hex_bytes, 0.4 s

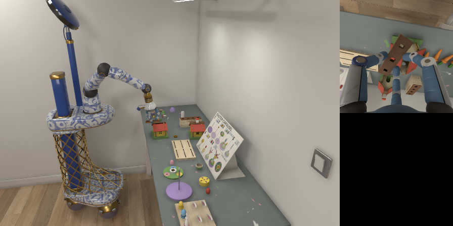R -138 795 1756, 16 99 -5, 20 1 98, 36, tips 0 -30 147, 20 12 146, -21 12 146. Base. Camera 953, 0 39 92, 100 1 0

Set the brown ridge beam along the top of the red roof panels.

800800800800800800DA58008008008008008008008008007E5851800
